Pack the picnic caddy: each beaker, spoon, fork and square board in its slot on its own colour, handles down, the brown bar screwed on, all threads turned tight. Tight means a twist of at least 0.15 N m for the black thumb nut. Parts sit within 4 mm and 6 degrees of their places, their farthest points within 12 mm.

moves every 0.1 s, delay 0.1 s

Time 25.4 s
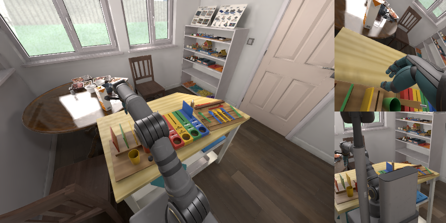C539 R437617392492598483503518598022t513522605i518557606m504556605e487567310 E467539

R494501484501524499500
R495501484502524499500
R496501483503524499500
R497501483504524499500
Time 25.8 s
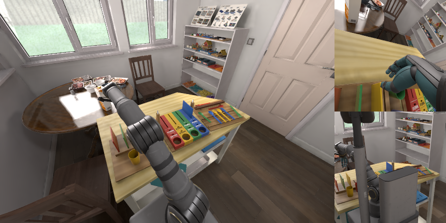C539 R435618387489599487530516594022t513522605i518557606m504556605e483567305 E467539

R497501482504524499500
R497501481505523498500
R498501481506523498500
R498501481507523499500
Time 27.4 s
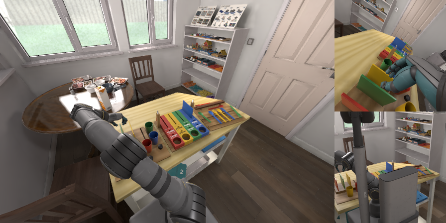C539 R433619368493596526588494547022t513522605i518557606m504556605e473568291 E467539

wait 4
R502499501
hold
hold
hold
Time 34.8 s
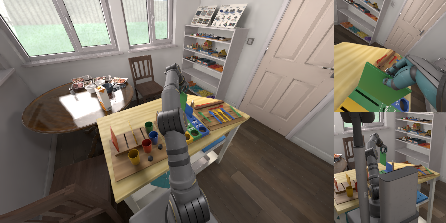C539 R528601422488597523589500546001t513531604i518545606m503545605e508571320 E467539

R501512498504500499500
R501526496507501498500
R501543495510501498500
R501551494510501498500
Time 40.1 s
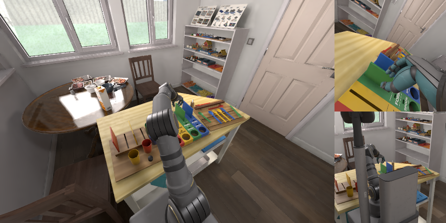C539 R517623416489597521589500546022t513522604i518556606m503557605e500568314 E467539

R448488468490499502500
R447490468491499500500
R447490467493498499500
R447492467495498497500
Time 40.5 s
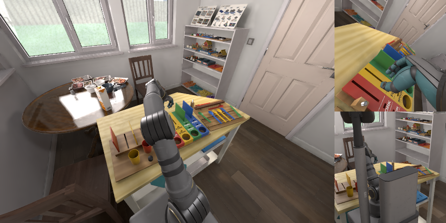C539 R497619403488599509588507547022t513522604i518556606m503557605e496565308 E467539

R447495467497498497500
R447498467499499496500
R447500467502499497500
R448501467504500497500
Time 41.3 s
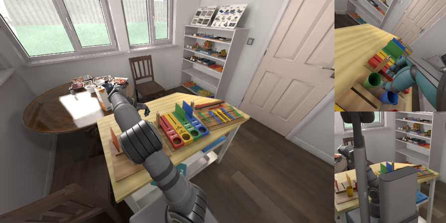C539 R457618382494599516588498548022t513522604i518556606m503557605e482563296 E467539

R459503473509501501500
R470502480507501502500
R482501488
hold
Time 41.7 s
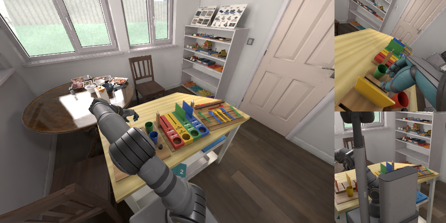C539 R446619375493597525588495547022t513522604i518556606m503557605e479563291 E467539

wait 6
R501500501
hold
hold
R501506501
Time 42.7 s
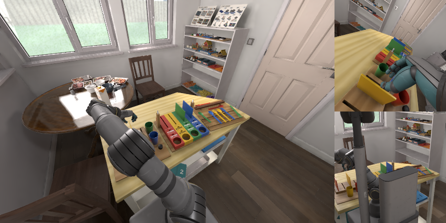C539 R445619374492597525588495547022t513522604i518556606m503557605e479564291 E467539

R501514501500501500500
R500524501
R500530501
R500530501
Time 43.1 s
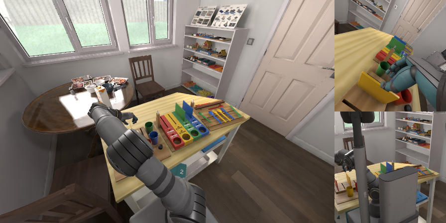C539 R445624375493597525589495546022t513522604i518556606m503557605e478564291 E467539

R501527500
R501519500
R501513500
hold
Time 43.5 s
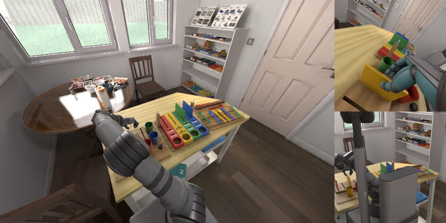C539 R445633375493597525589495546022t513522604i518556606m503557605e475567292 E467539

R500503501
hold
hold
hold
Rt500507500i500495500m500494500
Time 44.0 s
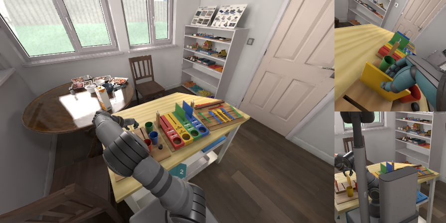C539 R445634375493597525589495546022t513522604i518556606m503557605e475567292 E467539

Rt501511500i500490500m500489500
Ri500490500
hold
hold
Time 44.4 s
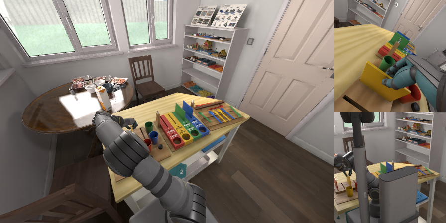C539 R445634375493597525589495546004t514531605i518548606m503547606e475567292 E467539

Rt500504499i500498499m500497499
Rt499506499i500497499m500496499
Rt499508498i500496498m500496499
Rt499509497i500495498m500495498
Rt499510497i500494498m501495498
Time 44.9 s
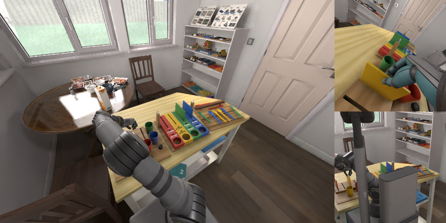C539 R445634375493597525589495546001t513532605i518546605m503546606e475567292 E467539

Rt499511496i500494498m501495497
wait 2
R501499500
R501498500
R500493500
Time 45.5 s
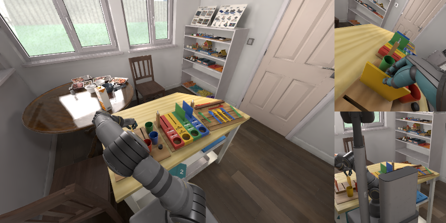C539 R445634375493597525589495546001t513532605i519546605m504546605e475567292 E467539

R500488500
R502479502
R506471504
R515464510
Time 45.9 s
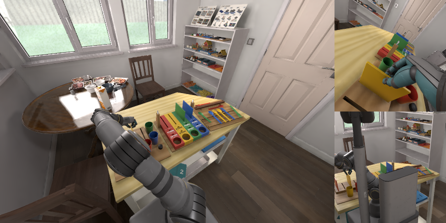C539 R445628375493597525589495546001t513532605i519546605m504546605e477565291 E467539

R524461516500500501500
R534460522
R539460526
R542460528
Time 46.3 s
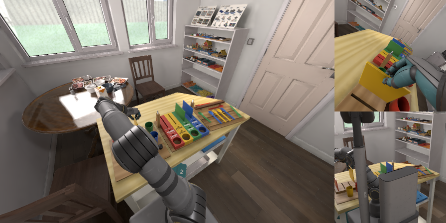C539 R453617380492596525589495546001t513532605i519546605m504546605e481562292 E467539

R543460528499500501500
R544460528
R544460528
R544460529500500501500
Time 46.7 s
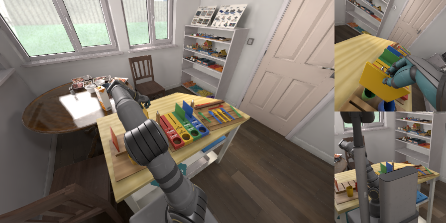C539 R467603389491597524589497546001t513532605i519546605m504546605e487560295 E467539

R544463529
R546472530500500501500
R548483531
R549499532
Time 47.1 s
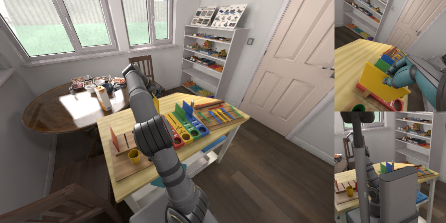C539 R484591400490597524589498546001t513532605i519546605m504546605e492560302 E467539

R550511533500500501500
R549520532
R547522531500500501500
R539520525
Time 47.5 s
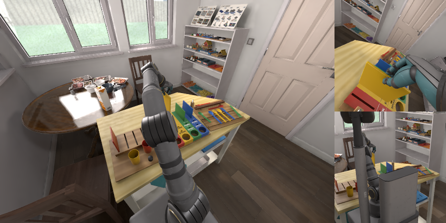C539 R500596411489597523589499546001t513532605i519546605m504546605e495563309 E467539

R529515519
R517509511
R508504506
hold
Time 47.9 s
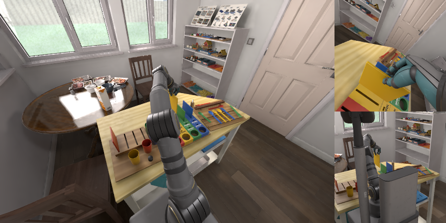C539 R513601414489597523589499546001t513532605i519546605m504546605e501566311 E467539

hold
hold
hold
hold
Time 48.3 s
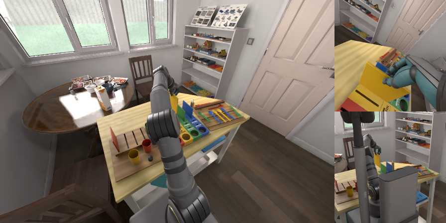C539 R513601415489597523589499546001t513532605i519546605m504546605e501566311 E467539

R500499499
hold
hold
R499500500
hold
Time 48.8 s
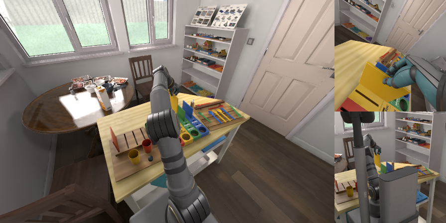C539 R513601414489597523589499546001t513532605i519546605m504546605e501565311 E467539

hold
hold
R501507499501500501500
R502517497502500501500
R502535496504500502500
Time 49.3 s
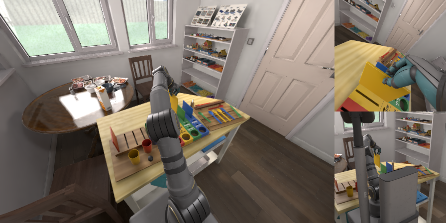C539 R513603414488596524589499546001t513532605i519546605m504546605e501565310 E467539

R502548495505500502500
R502551496
R502545497502501501500
R501533498
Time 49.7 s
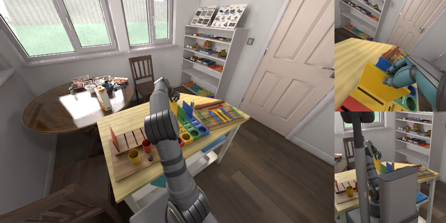C539 R513617413487595528589499546001t513532605i519546605m504546605e499564308 E467539

R501521500
R500511500
R500506500
hold
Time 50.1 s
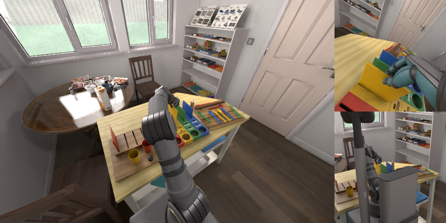C539 R513625413487595529589499545001t513532605i519546605m504546605e498565309 E467539

hold
hold
R500501501
R500502502499500499500
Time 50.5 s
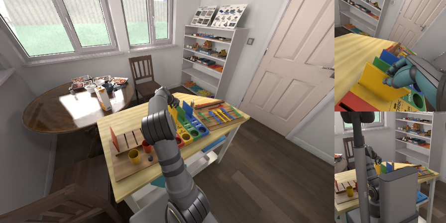C539 R513625413487595529589499545001t513532605i519546605m504546605e498565309 E467539

R499504503497500499500
R498507504496500498500
R498510504496500498500
R498512504497500498500
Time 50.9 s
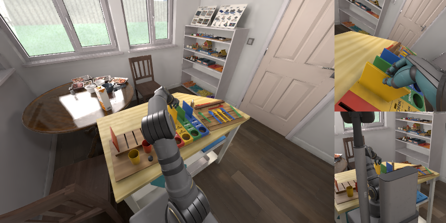C539 R513628414488596525589499545001t513532605i519546605m504546605e497567311 E467539

R499514503
R499515502498500499500
R500513501499500500500
R500509500
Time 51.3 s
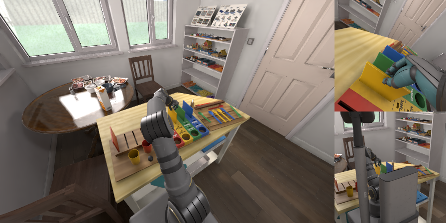C539 R512633415490597523589499545001t513532605i519546605m504546605e496569313 E467539

R500505500
hold
hold
hold
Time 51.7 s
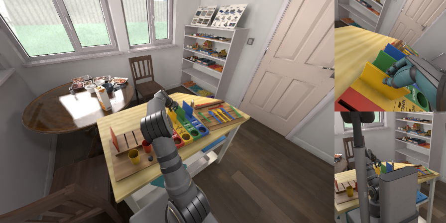C539 R512634414489597523589499545001t513532605i519546605m504546605e496570314 E467539

Rt498493500i500506500m500506500
Rt497487499i500510500m500511500
Rt497485498i500510500m501511499
Rt498491499m500507500
Rt499501500i499500500m500499500
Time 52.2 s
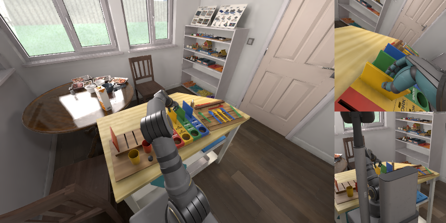C539 R512634414489597523589499545024t510519603i519555605m504557605e496570314 E467539

Rt500506501i499497500m499496501
Rt500507501
hold
hold
